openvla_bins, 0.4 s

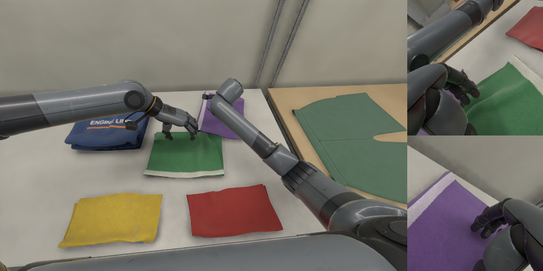R 97 -125 741, 1 58 81, 19 -80 57, 70, tips 17 3 124, 27 90 125, 6 90 125, -16 90 121. L -82 4 556, 6 61 79, -100 10 1, 62, tips 17 -8 124, 27 -86 125, 6 -86 125, -16 -86 121. Base. Head -5 52. Camera 1366, 0 -61 -79

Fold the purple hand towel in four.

128 130 130 128 128 128 187 128 128 128 128 128 128 128 128 128 128 128 128 128 128 128 128 128 128 165 128 128 128 128 128 128 128 128 128 128 128 128 128 128 128 128 128
